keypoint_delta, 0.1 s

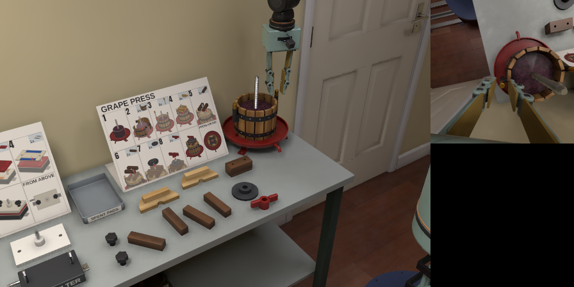R 221 722 1485, -1 100 2, -98 -1 -20, 34. Base. Camera 1680, -1 55 84, 100 2 0

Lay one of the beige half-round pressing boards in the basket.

R500468500500500500500500500 B500500500
